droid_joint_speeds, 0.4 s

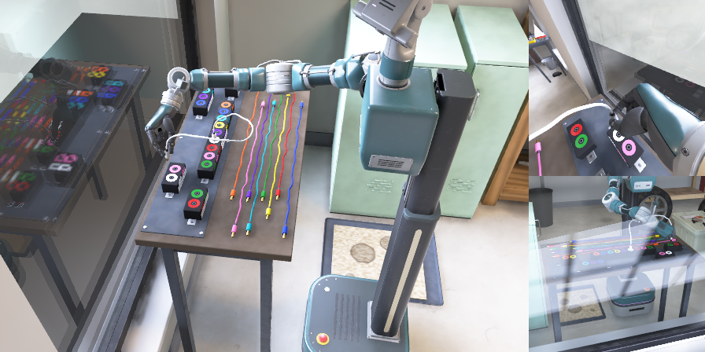R joints 65 21 -51 51 101 -68 -10, 670 -8 155, -39 54 -74, 81 59 1, 1, tips 14 36 124, 16 59 125, 7 45 62, -10 43 56, -22 42 51. Torso joints 739. Base. Camera 196 1061 1120, 12 -72 -69, -99 -16 0

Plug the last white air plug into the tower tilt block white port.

[-0.22, -0.04, 0.08, -0.09, -0.01, 0.21, -0.07, 1.00, 0.000, 0.000, 0.000, 0.000, 0.000, 0.000, 0.000, 0.000, 0.000, 0.000, 0.000, 0.000, 0.000, 0.000, 0.000, 0.000, 0.000, 0.000, 0.000]
